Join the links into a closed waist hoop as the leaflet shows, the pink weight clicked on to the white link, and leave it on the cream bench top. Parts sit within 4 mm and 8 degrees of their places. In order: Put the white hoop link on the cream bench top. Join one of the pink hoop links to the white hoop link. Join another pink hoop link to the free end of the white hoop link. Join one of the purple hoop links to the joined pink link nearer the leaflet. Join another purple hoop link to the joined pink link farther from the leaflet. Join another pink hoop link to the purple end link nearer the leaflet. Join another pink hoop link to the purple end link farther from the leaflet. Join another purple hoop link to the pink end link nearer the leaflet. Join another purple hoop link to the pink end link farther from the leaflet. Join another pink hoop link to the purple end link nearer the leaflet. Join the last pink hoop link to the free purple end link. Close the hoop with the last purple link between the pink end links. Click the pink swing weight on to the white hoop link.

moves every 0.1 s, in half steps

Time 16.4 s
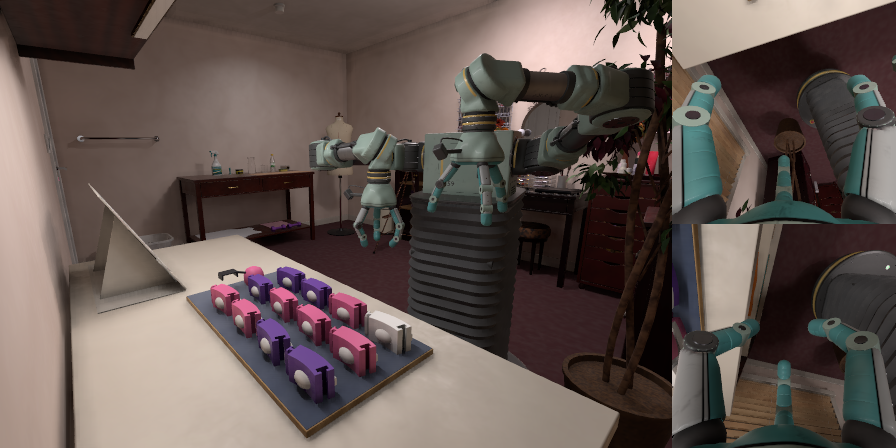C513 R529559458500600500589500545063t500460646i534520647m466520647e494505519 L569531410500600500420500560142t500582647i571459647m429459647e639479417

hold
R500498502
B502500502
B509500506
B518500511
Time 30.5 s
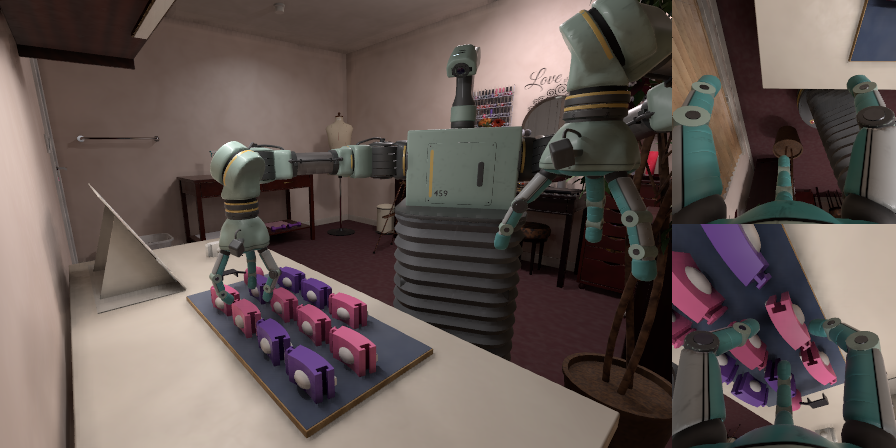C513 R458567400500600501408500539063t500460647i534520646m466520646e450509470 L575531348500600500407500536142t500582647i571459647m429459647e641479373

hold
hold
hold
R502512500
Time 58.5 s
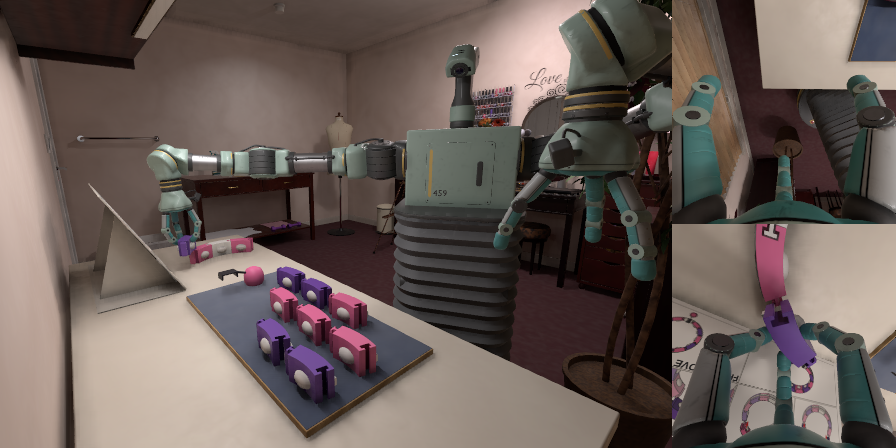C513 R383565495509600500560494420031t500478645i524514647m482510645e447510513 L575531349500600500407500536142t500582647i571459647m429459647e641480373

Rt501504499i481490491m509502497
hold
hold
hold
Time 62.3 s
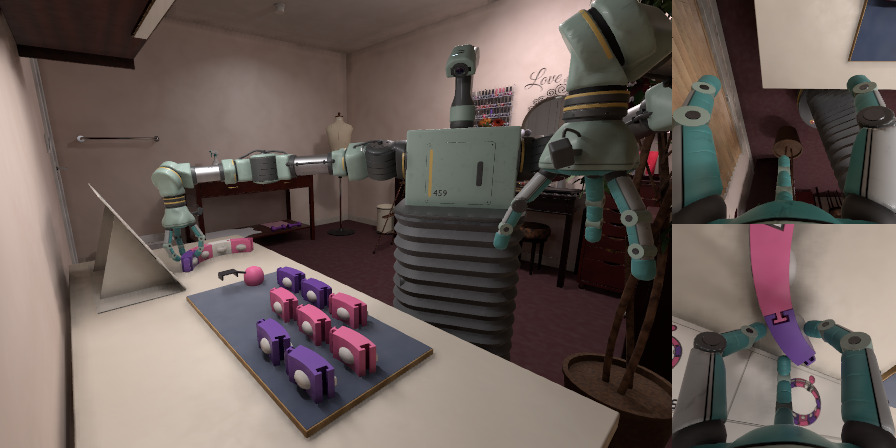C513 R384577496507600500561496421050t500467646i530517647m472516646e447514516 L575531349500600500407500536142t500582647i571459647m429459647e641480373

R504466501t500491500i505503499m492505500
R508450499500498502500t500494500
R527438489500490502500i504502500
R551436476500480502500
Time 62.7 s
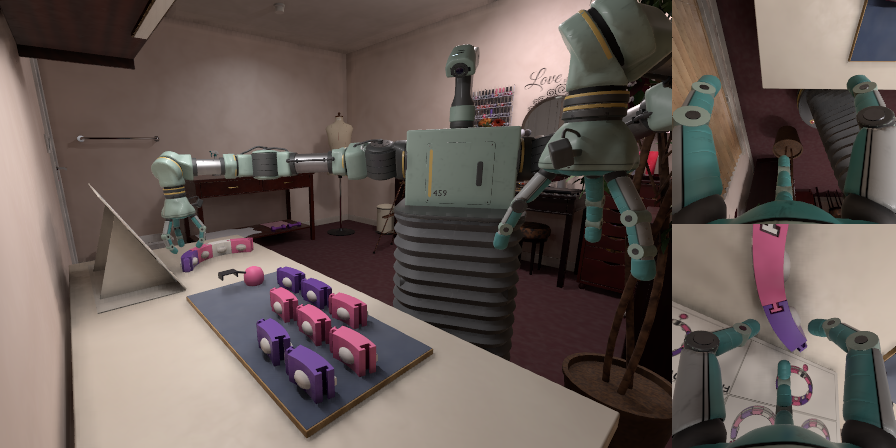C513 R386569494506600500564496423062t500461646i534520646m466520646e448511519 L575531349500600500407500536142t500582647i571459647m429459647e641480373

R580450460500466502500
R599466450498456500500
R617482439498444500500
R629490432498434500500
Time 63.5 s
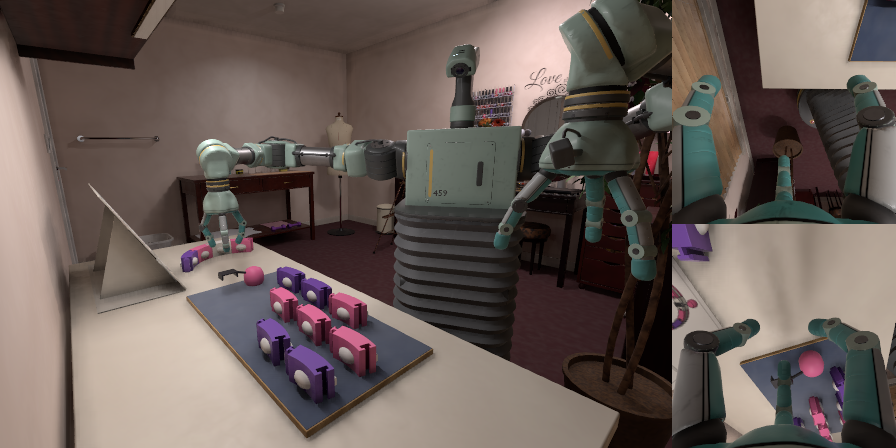C513 R426563473502600503599499488063t500461646i534520646m466520646e453504536 L575531349500600500407500536142t500582647i571459647m429459647e641480373

R638498427496416500500
R638498425496418500500
R638496425496420500500
R636496427498424498500
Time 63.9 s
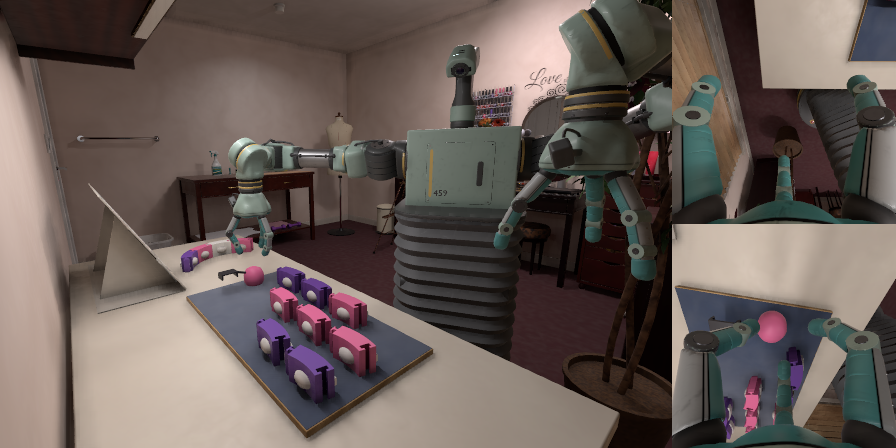C513 R450563460500600501593500537063t500461646i534520646m466520646e451506531 L575531349500600500407500536142t500582647i571459647m429459647e641480373

R632500429498430498500
R625502432498440498500e474536402
R604510445498454498500e481528412
R574518463498468498500
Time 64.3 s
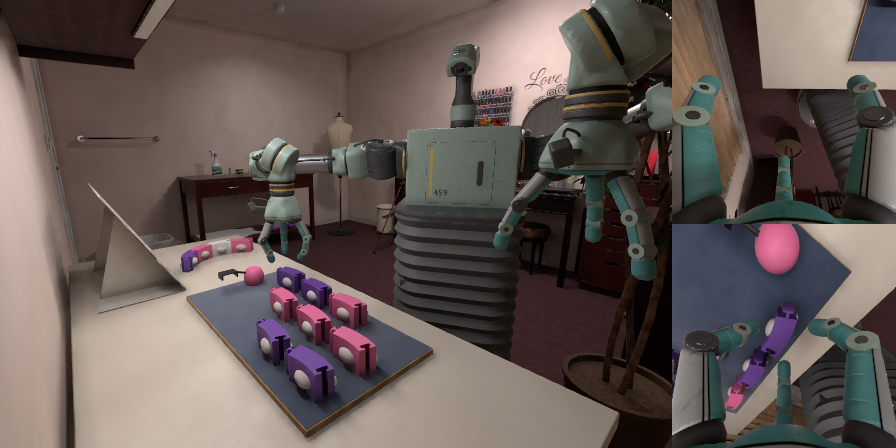C513 R469564449500600501576500565063t500461646i534520646m466520646e447512515 L575531349500600500407500536142t500582647i571459647m429459647e641479373

R542520481
R519512494498494500500
hold
R502498502
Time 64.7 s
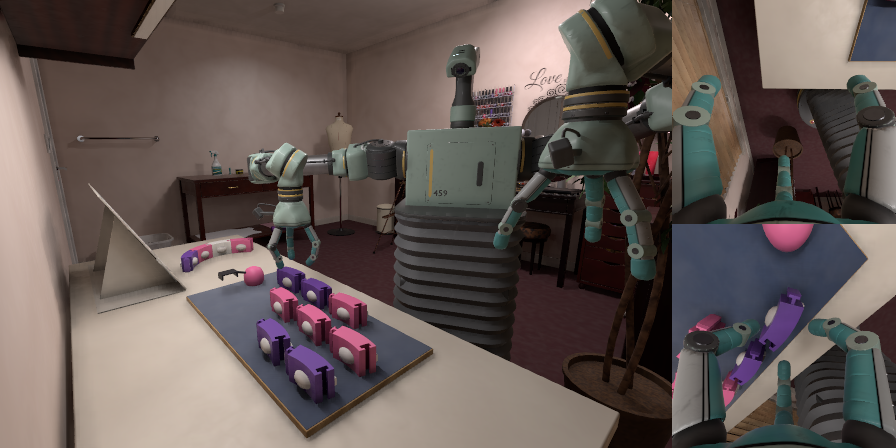C513 R474567447500600500571500570063t500461646i534520646m466520646e447514511 L575531349500600500407500536142t500582647i571459647m429459647e641480373

hold
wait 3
R500498502
hold
hold
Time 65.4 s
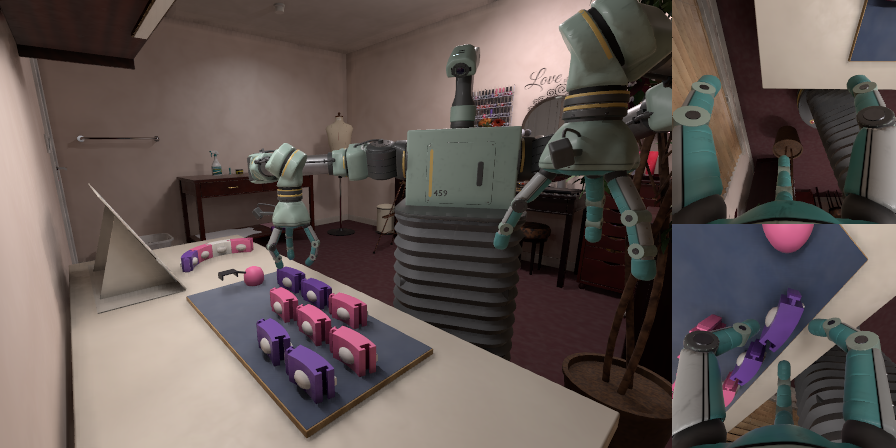C513 R474567447500600500571500570063t500461646i534520646m466520646e447514511 L575531349500600500407500536142t500582647i571459647m429459647e641480373

hold
R502512504
R504526503500498500500
R505536505
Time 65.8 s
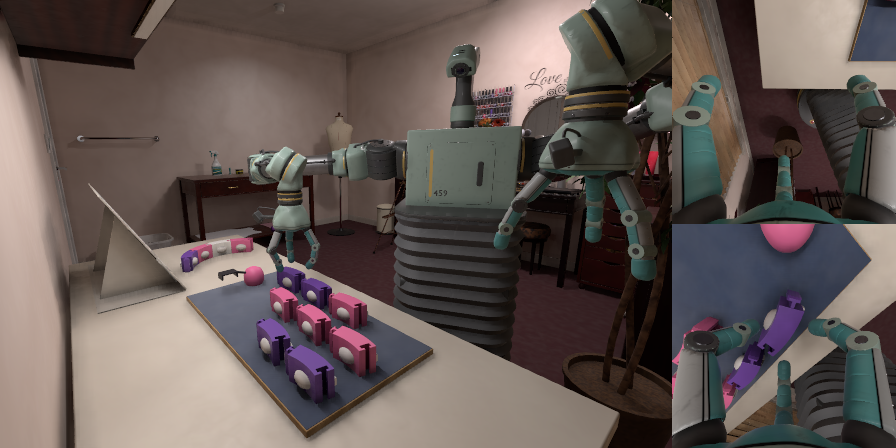C513 R474570447500600500571500571063t500461646i534520646m466520646e447514512 L575531349500600500407500536142t500582647i571459647m429459647e641480373

R504534503
R502524502
R502514500500500500500t500504500i497498500m503498500
Rt500512500i490494500m510494500
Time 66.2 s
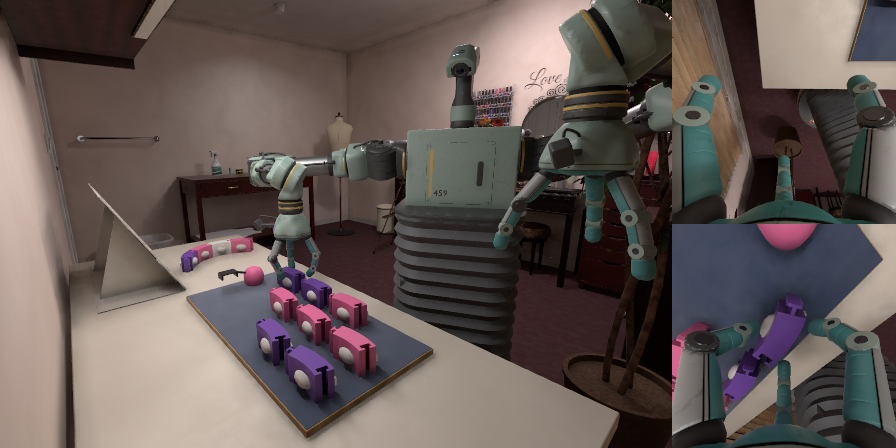C513 R474575447500600500571500571060t500462646i533519646m467519646e447515512 L575531349500600500407500536142t500582647i571459647m429459647e641480373

R502500502
R502498502t500512500i490494500m510494500
Rt500501500i499499500m501499500
Rt500505498i494496498m506496498
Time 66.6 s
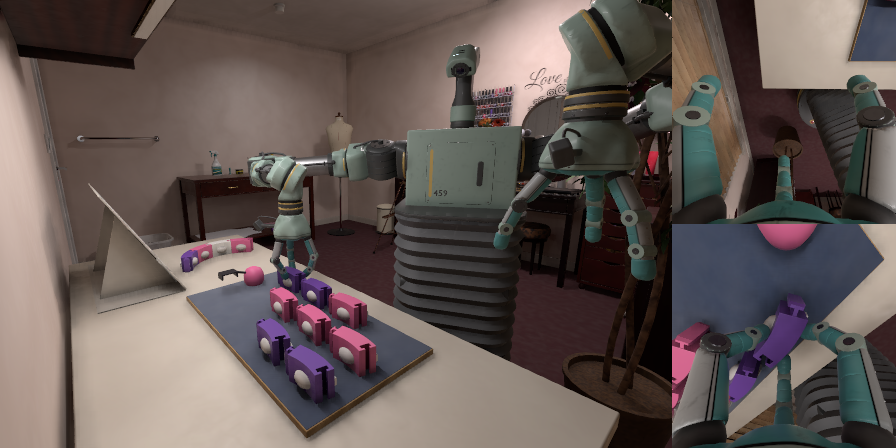C513 R474575447500600500571500571040t500472647i525514647m475515647e447515512 L575531349500600500407500536142t500582647i571459647m429459647e641480373

Rt500510495i487493494m513492494
Rt500516493i482489491m518489491
Rt500515494i485490493m514490493
Rt500516494i490489495m510490495
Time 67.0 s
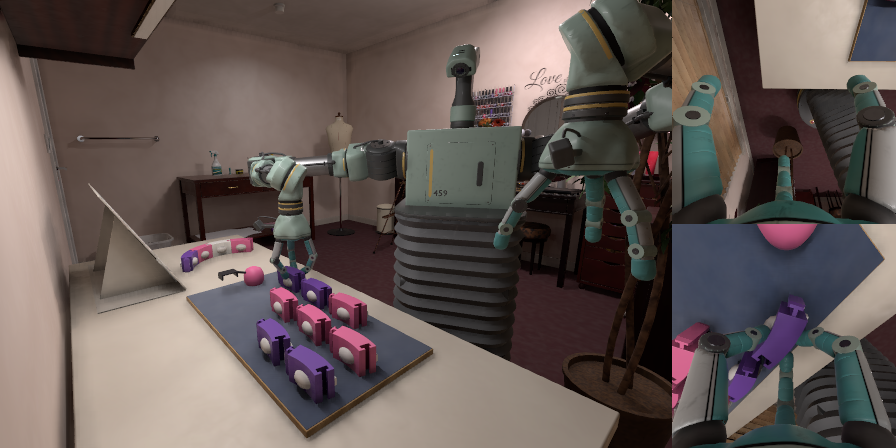C513 R474575447500600500571500571028t500474646i515513643m484513643e447516512 L575531349500600500407500536142t500582647i571459647m429459647e641480373

Ri494489497m506490497
Rm505489497
Ri495488496
hold
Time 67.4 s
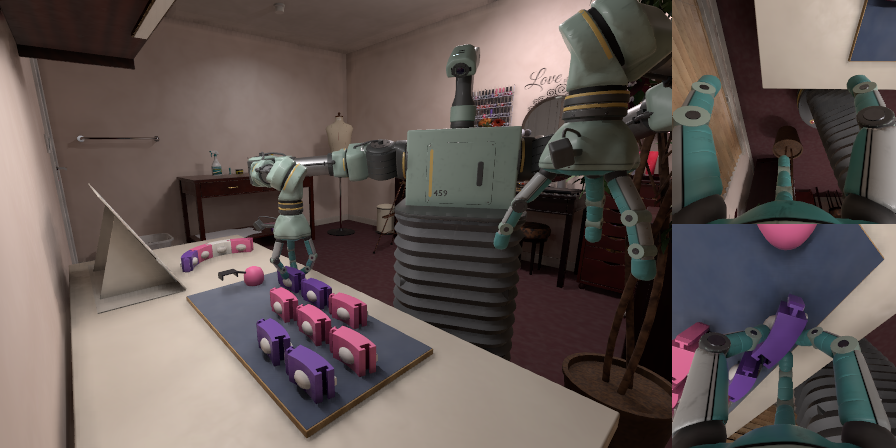C513 R474575447500600500571500571028t500473646i515512644m484512644e447516512 L575531349500600500407500536142t500582647i571459647m429459647e641480373

R502494502t500516494i496487496m505488496
R502474502
R502448502
R499424506t500517493i496488496m503488496
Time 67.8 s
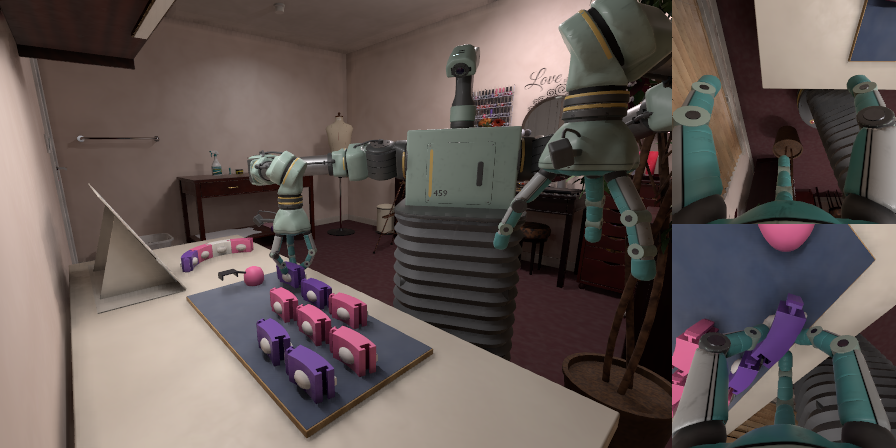C513 R474570447500600500571500571028t500472647i516511644m484511644e447515512 L575531349500600500407500536142t500582647i571459647m429459647e641480373

R492414517500498500500
R472424548500494500500i497488496m502488497
R450442581500490502500
R431464613498486502500t500518493i498487496m502488497
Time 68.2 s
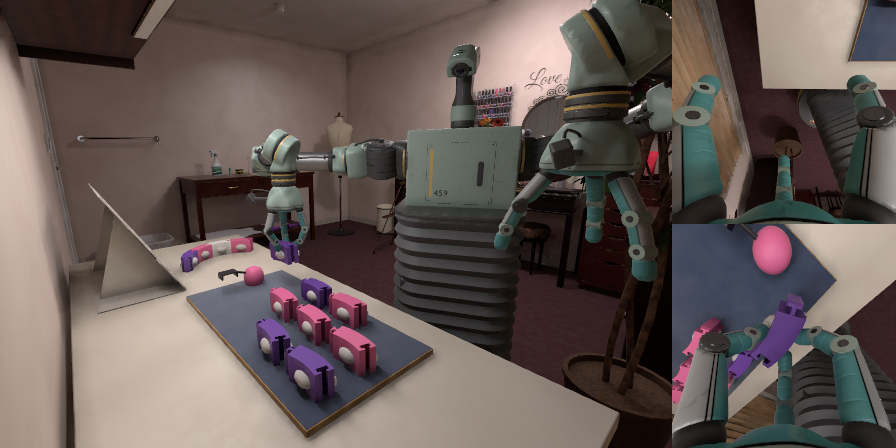C513 R468558456500600500568500574028t500472647i516511644m484511644e448509521 L575531348500600500407500536142t500582647i571459647m429459647e641480373

R425480630498482502500
R426490638498480502500i499487497m501488497
R429494640500478502500e582456641
R433496641498476502500e590462626
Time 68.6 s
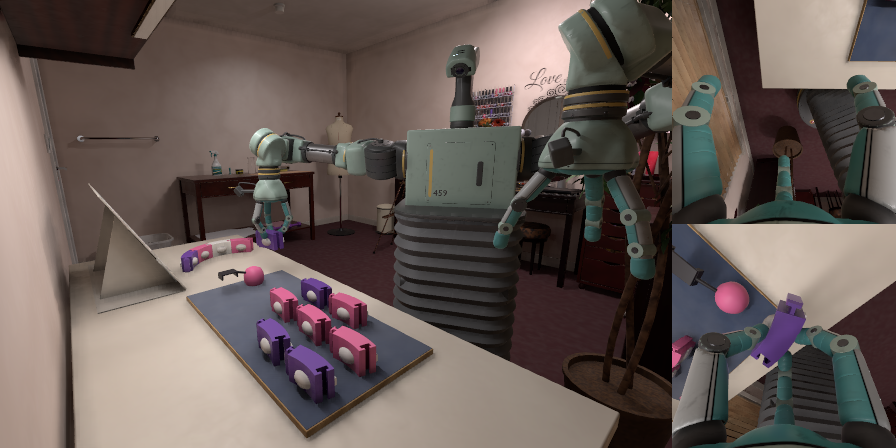C513 R454557480499600498558502581029t500472647i516511644m484511644e460500548 L575531349500600500407500536142t500582647i571459647m429459647e641480373

R437496643498476502500e595466613
R442496648498476502500e597470601
R446496650499476504500
R450498651498476502500
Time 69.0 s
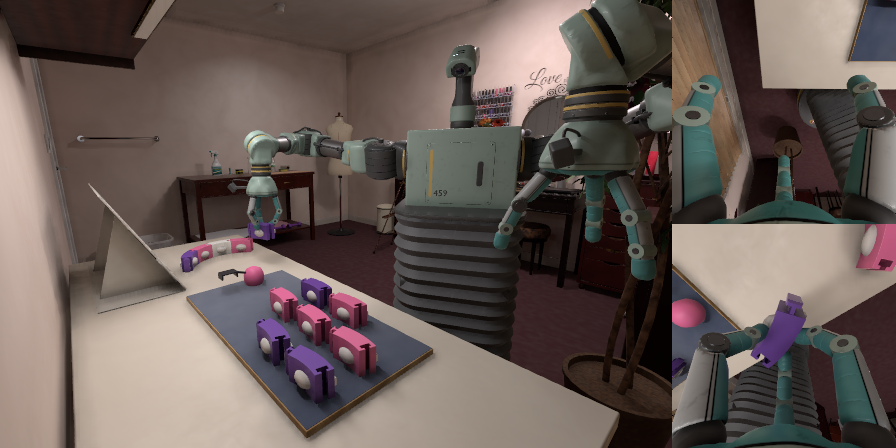C513 R443557506498600497546504589029t500472647i516510644m484511644e478494567 L575531349500600500407500536142t500582647i571459647m429459647e641480373

R454502651498478502500
R461510644498482502500e570488546
R468520631498484502500e555504536
R480532597500488502500e535512524
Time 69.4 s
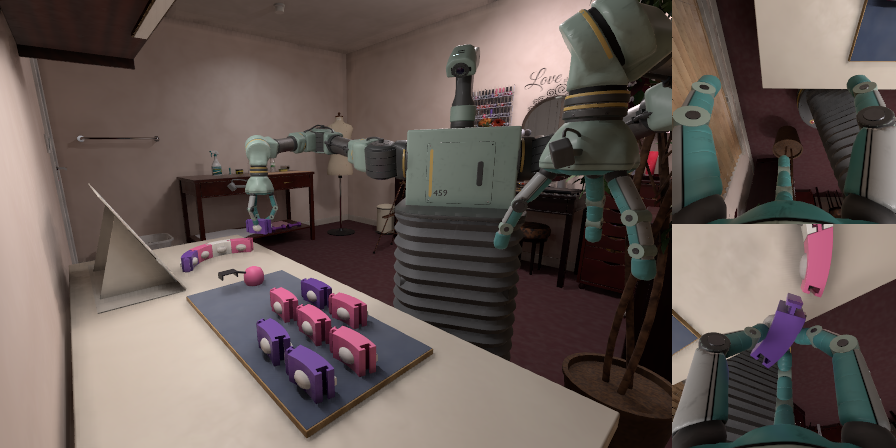C513 R436559530498600495536506593029t500472647i516510644m484511644e491492577 L576531349500600500407500536142t500582647i571459647m429459647e641480373

R488538562
R497526527
R501512508t500519492m500488497
R502500502
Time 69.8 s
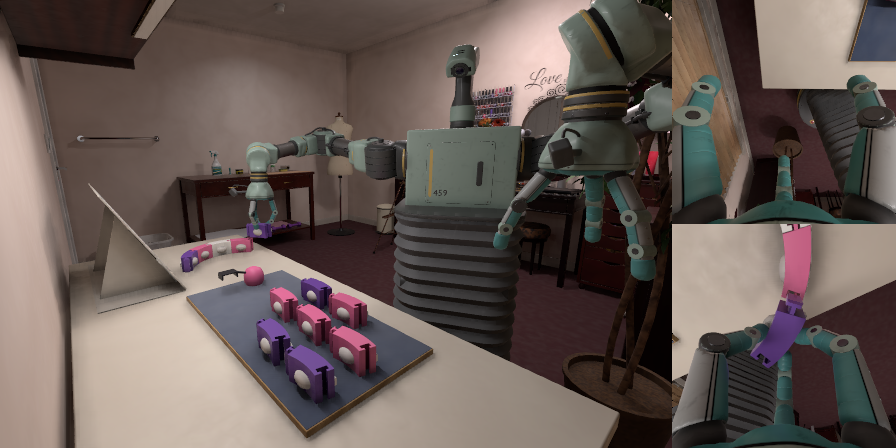C513 R435564536498600495534505594029t500472647i516510644m483511644e493494578 L575531349500600500407500536142t500582647i571459647m429459647e641480373

hold
hold
R504502500
R504508500500504500500
R504512498
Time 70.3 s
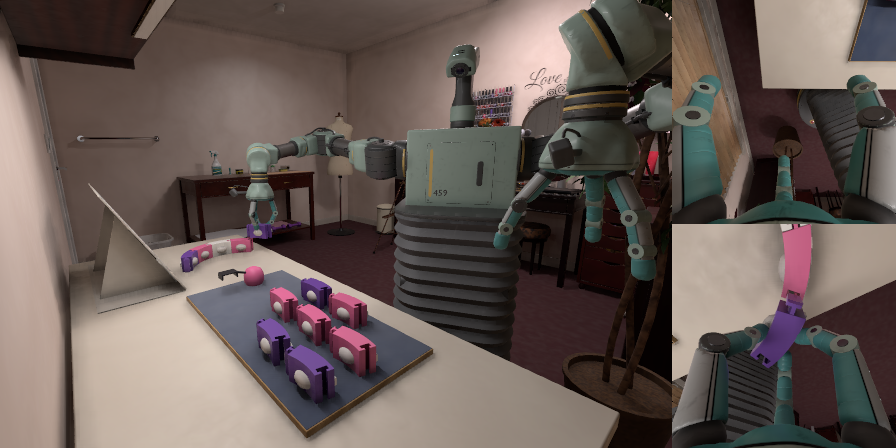C513 R435565536498600496534505594029t500472647i516511644m483511644e493494578 L575531349500600500407500536142t500582647i571459647m429459647e641480373

R502512500
R502512500
R502514502
R502518502498500502500
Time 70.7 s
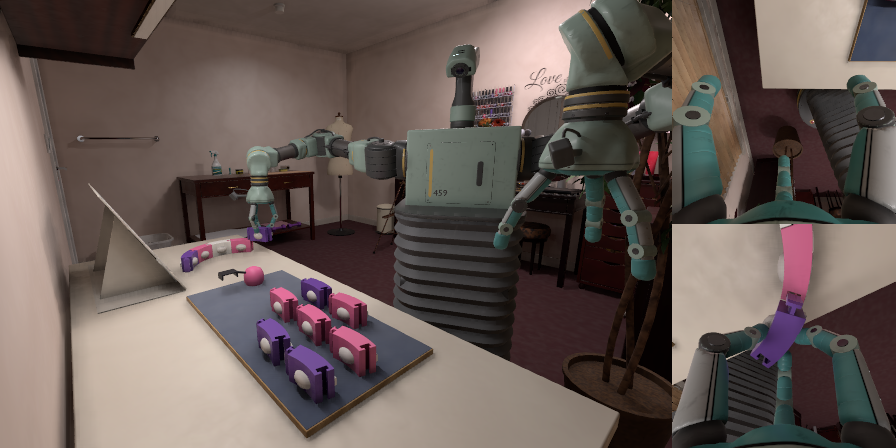C513 R435568535498600496535505593029t500472647i516511644m483511644e493495578 L575531349500600500407500536142t500582647i571459647m429459647e641480373

R502524502
R502530502
R502534500
R502532500e490526497
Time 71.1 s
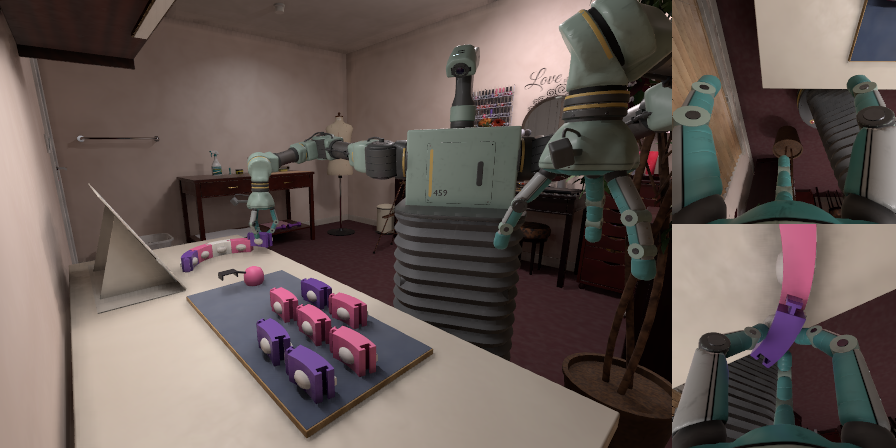C513 R435573536497600495535506593029t500472647i516511644m483511644e493498579 L575531349500600500407500536142t500582647i571459647m429459647e641480373

R502528500
R502518502
R502512502
R502504502
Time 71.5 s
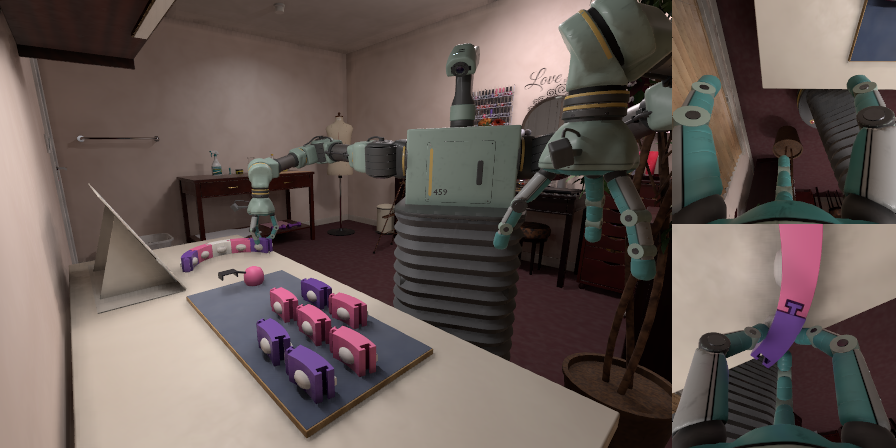C513 R435578535497600495535506593029t500472647i516511644m483511644e492501579 L575531349500600500407500536142t500582647i571459647m429459647e641480373

hold
R502498502
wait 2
Rt500510496i499496499m501496499
Rt500501500i499500500m501500500
Rt500499500i501501500m499501500
R502496500t500498500i502501500m498501500
Ri502500500m498500500
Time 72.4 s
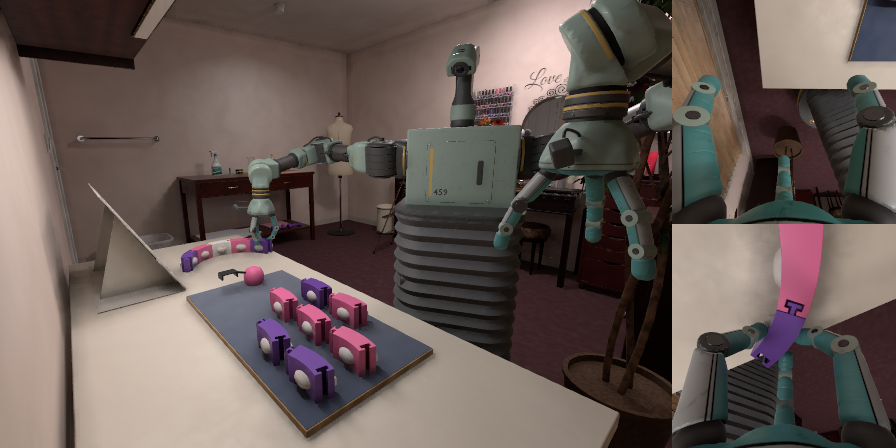C513 R435578536497600495535506593032t500469647i517512645m483512644e492502579 L575531349500600500407500536142t500582647i571459647m429459647e641480373

R502496500
Rt500497500i504501500m496501500
R502494502
R502490502t500494500i510505501m491504501
R502486502t500497500i510505502m491504502
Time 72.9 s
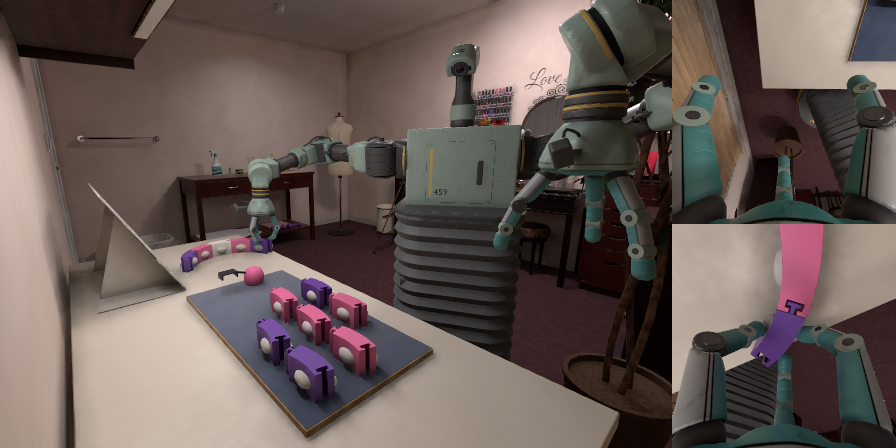C513 R435578535497600495535506593041t500466647i522514645m478514645e492501579 L575531349500600500407500536142t500582647i571459647m429459647e641480373

R502474502t500496500i511505502m489505502
R504456500t500496500i509504501m491505501
R508438485500496500500
R521432455500490500500
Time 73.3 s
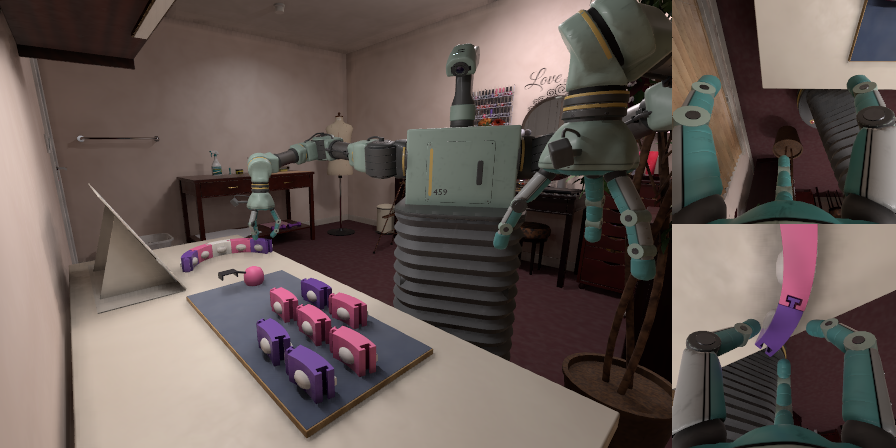C513 R435572535497600495535506594061t500461647i533519647m467519646e493498579 L575531349500600500407500536142t500582647i571459647m429459647e641480373

R534442417502482498500e476478483
R548460383502472500500m499500500
R556478362502464500500
R560488351500458500500
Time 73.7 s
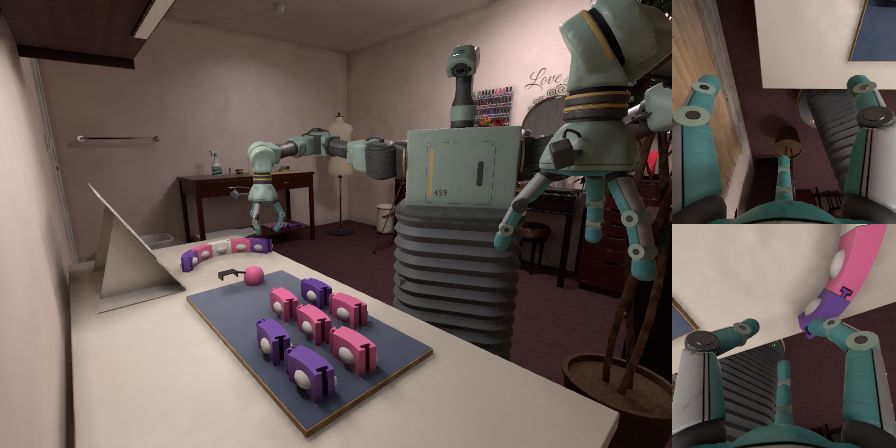C513 R442564517498600496521505598063t500460647i534520647m466520646e487494574 L575531349500600500407500536142t500582647i571459647m429459647e641480373

R562494349500456498500e409512431
R562496349500454498500e398524412
R560498350502454498500
R560498350502452500500
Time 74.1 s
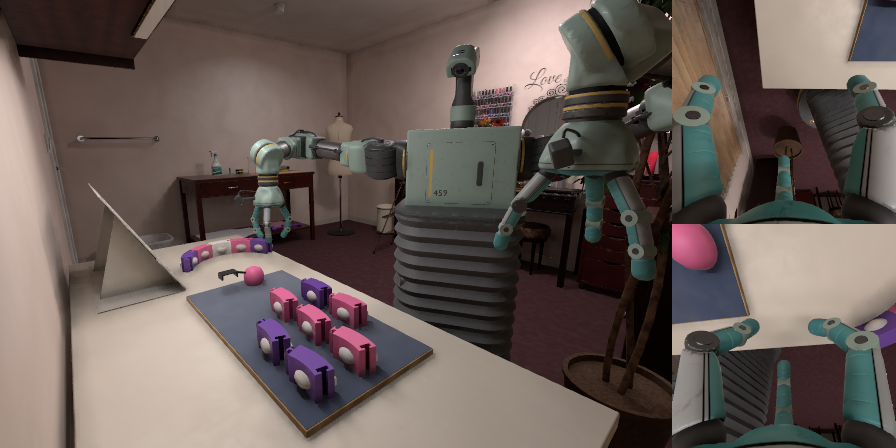C513 R452563494499600496497504600063t500460647i534520647m466520646e470497560 L575531349500600500407500536142t500582647i571459647m429459647e641480373

R562498347500450500500
R562496349500448500500
R562496349500448500500
R562496349500450500500
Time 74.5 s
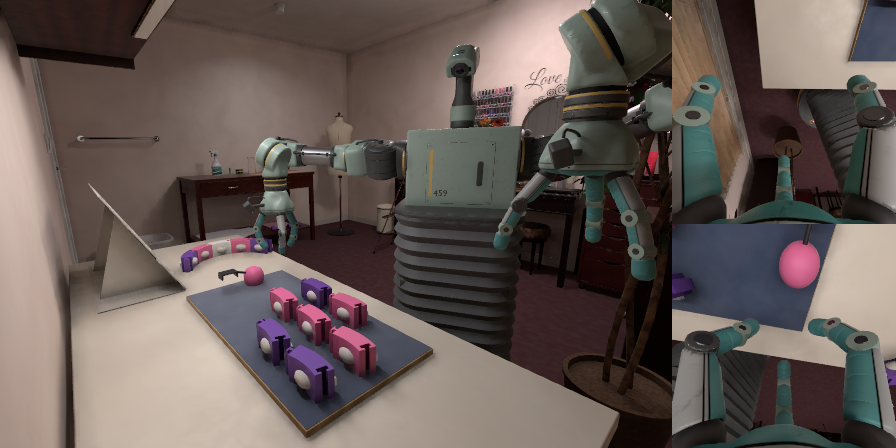C513 R462563467501600498466502594063t500460647i534520647m466520646e453505534 L575531349500600500407500536142t500582647i571459647m429459647e641480373

R562498349500450500500
R562498349500450500500e470554304
R562496349500450502500e486536308
R562496349500452502500
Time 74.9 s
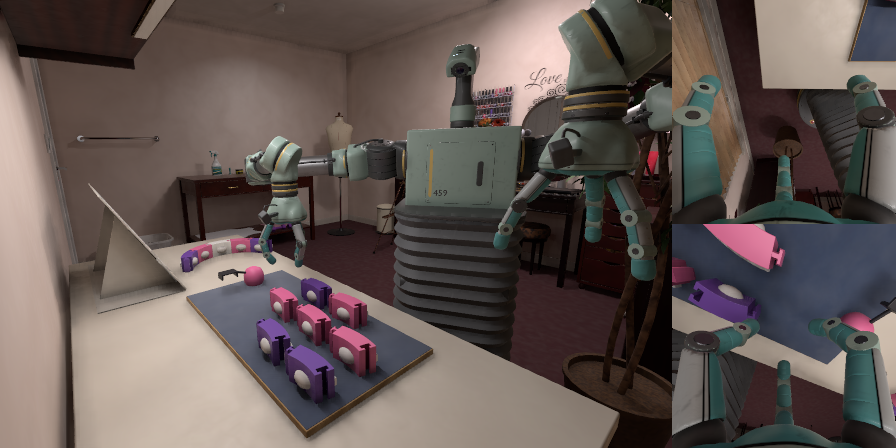C513 R474563436501600499437502577063t500460647i534520647m466520646e446515501 L575531349500600500407500536142t500582647i571459647m429459647e641480373

R564496349500454502500
R564496349500456502500
R560498353500460502500
R557500360500464502500
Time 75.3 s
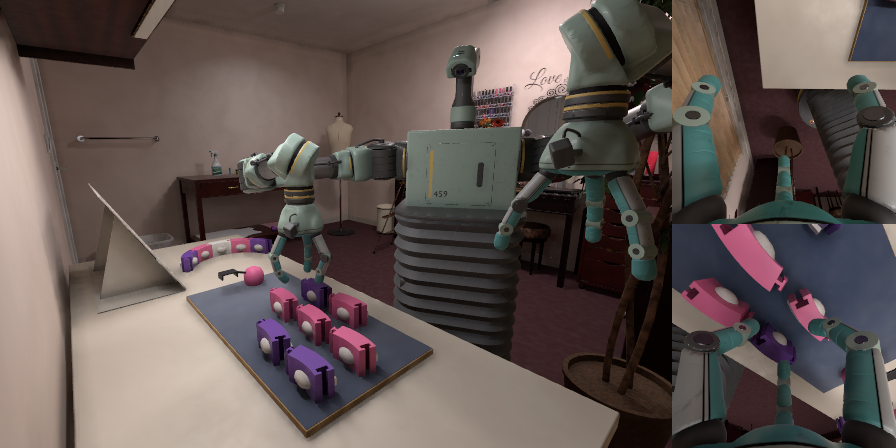C513 R485563410501600500418501557063t500460647i534520647m466520646e451516470 L575531349500600500407500536142t500582647i571459647m429459647e641480373

R550508381500470502500
R538518415498478502500
R522520451498488500500
R510514481
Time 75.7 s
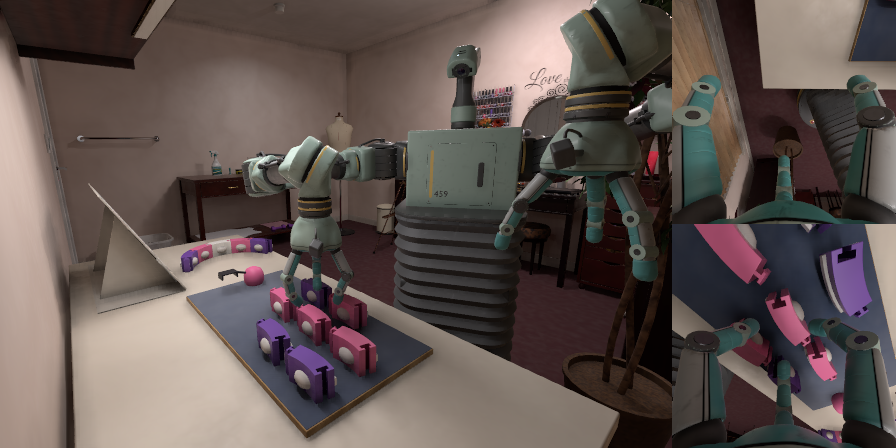C513 R492566392500600501410499544063t500460647i534520647m466520646e458516453 L576531348500600500407500536142t500582647i571459647m429459647e641480373

hold
hold
hold
hold
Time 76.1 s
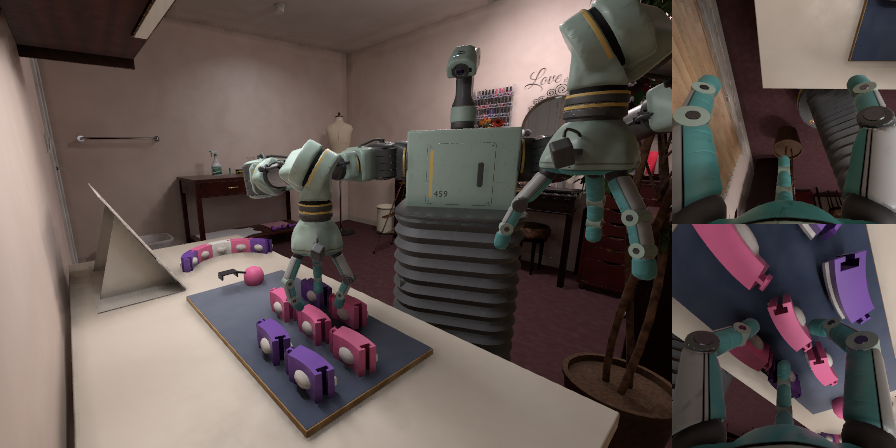C513 R492567391500600500410500544063t500460647i534520647m466520646e459516453 L576531349500600500407500536142t500582647i571459647m429459647e641480374

R498512502
R498528500
R498540502
R500536500
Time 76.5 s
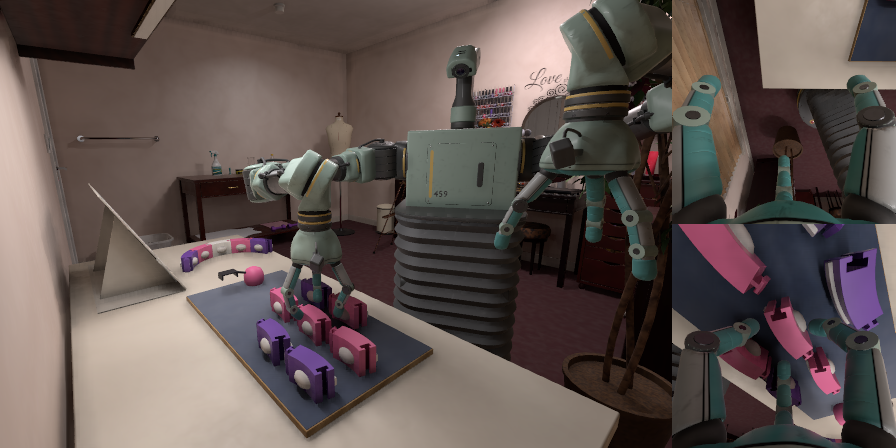C513 R492571391500600500410500544063t500460647i534520647m466520646e459519453 L576531349500600500407500536142t500582647i571459647m429459647e641480373

R500526502
R500514502t500505499i496498500m503498500
Rt500513499i490494500m510494500
R502500502t500513500i490494500
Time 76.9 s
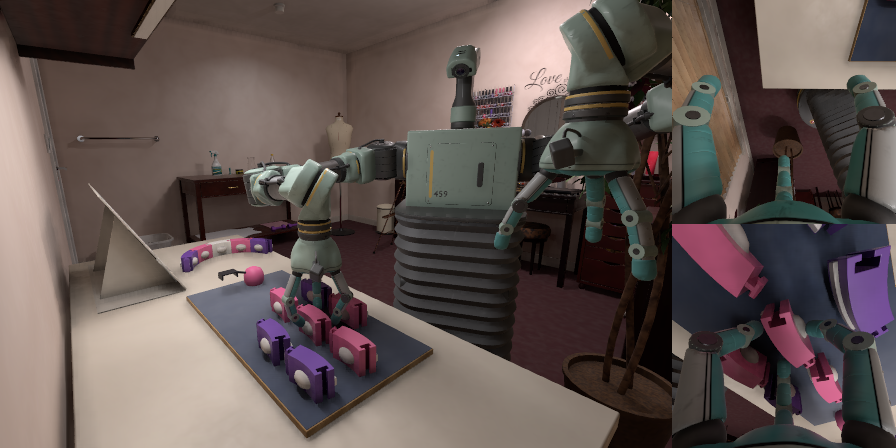C513 R491575391500600500410500544050t500468646i529517647m470517646e459521454 L576531349500600500407500536142t500582647i571459647m429459647e641480373

Rt500512500i490494500m510494500
Rt500501500i498499500m501499500
Rt500504498i493496497m507497498
Rt500509496i485492494m513493495 L502498502
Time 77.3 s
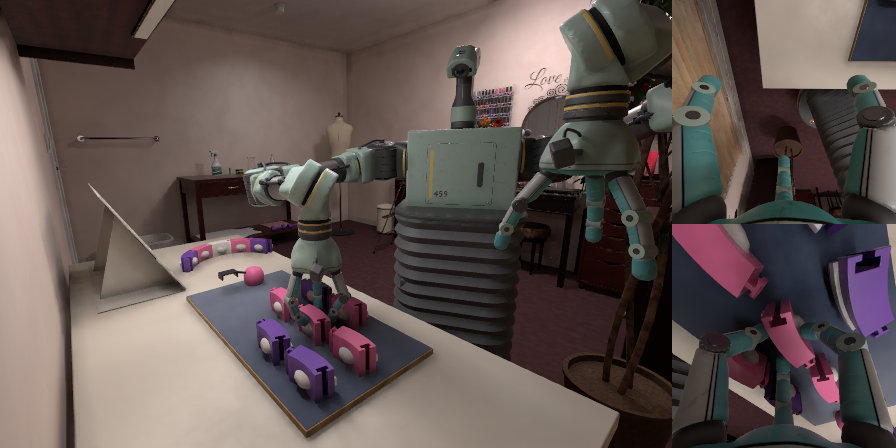C513 R492575391500600500410500544038t500474646i525514646m476513646e459521454 L576531349500600500407500536142t500582647i571459647m429459647e641480373

Rt500515494i480488490m519490491
Rt500511495i483490492m515493493
Rt500510496i482488491m512497495
Ri482487491m510501497
Ri483487491
Rm510502497
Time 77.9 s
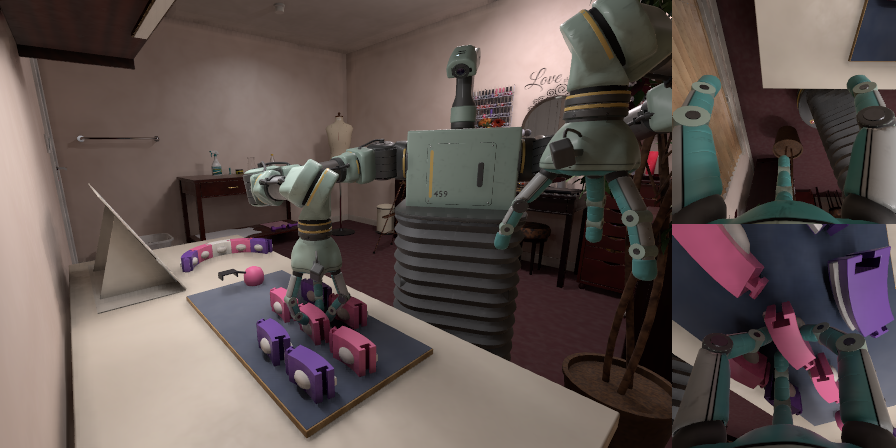C513 R492575391500600500410500544030t500478644i524515646m482507643e459521454 L576531349500600500407500536142t500582647i571459647m429459647e641480373

hold
R500494502
R500472502i483486491m511503497
R500446502
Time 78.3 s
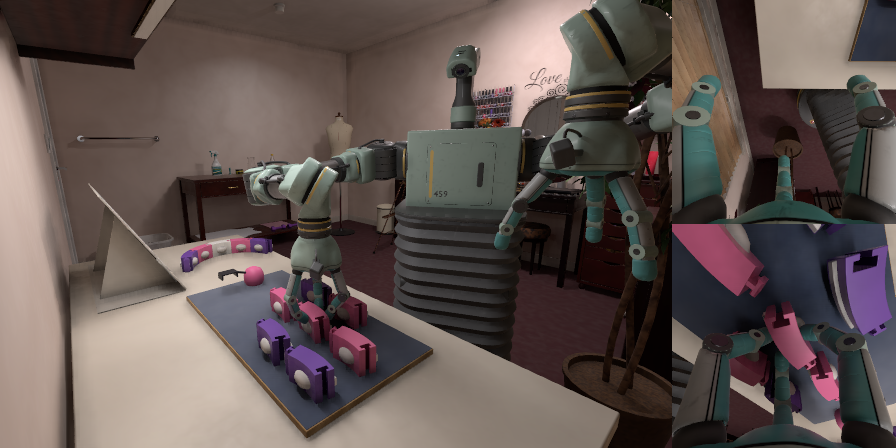C513 R491573391500600500410500544029t500479644i524514646m482508643e459520454 L576531348500600500407500536142t500582647i571459647m429459647e641480373

R495420507498504500500
R484412518500512500500e493458507
R453424544500534502500i482485491m510503498
R420444572500556502500
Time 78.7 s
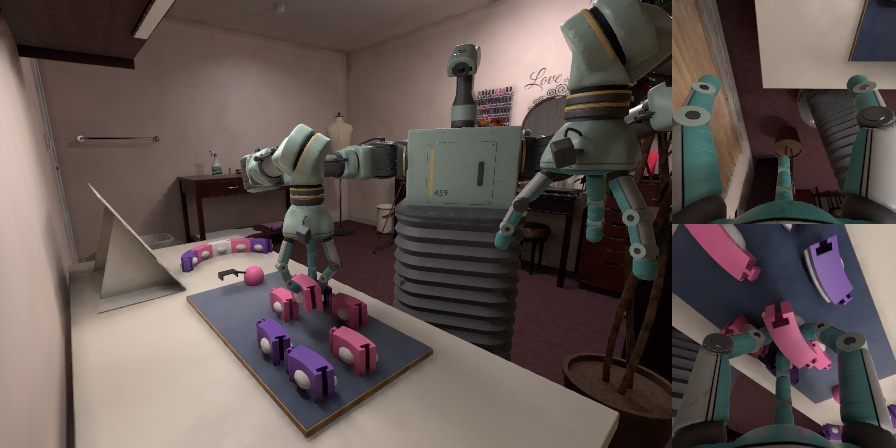C513 R488561394500600500414500550029t500479644i525514646m483508643e457513456 L576531349500600500407500536142t500582647i571459647m429459647e641479373

R393468596500580502500
R382482605500594502500
R379492610500604502500
R379496610500610504500t501508497i480486490m508503497
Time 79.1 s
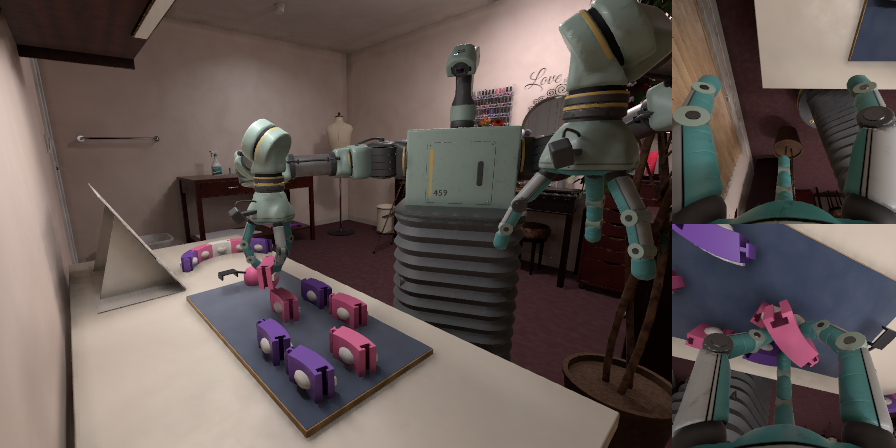C513 R465557414499600500459500591029t500479644i526513647m484509644e448512477 L575531349500600500407500536142t500582647i571459647m429459647e641479373

R379496610502616504500
R379496610502618504500
R379496610502622502500t501507497i480486489m507503498
R379498610502622502500
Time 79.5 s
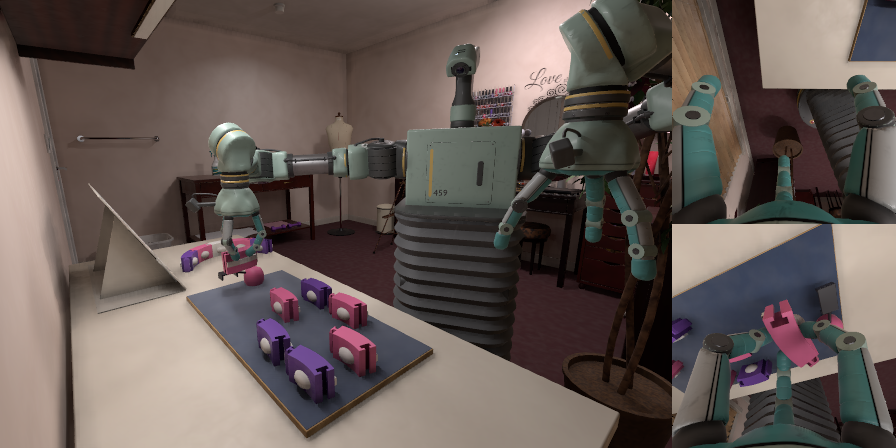C513 R446557430498600502521498598029t500479644i526513647m484509644e446512498 L575531349500600500407500536142t500582647i571459647m429459647e641480373

R379496610504622501500
R378496608504620501500t501507497m506504498
R378496608504618501500
R379496610504616501500
